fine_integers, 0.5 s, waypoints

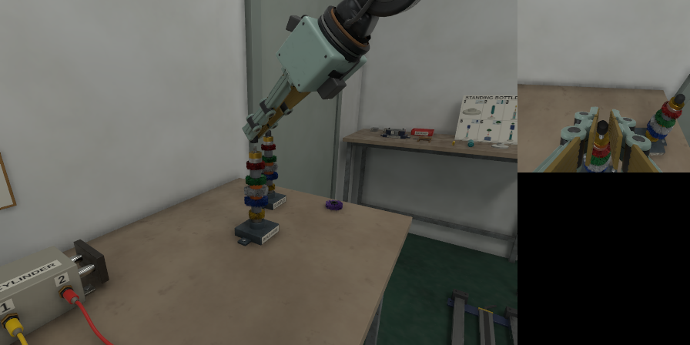R 619 -433 263, 76 -11 -64, -14 -99 0, 16. Camera 266 49 351, 56 -77 -30, -81 -58 -2
61906,-43332,26320,27895,-1975,12990,1610

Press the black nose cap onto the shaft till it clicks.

61840,-43432,24587,27896,-1971,13006,0
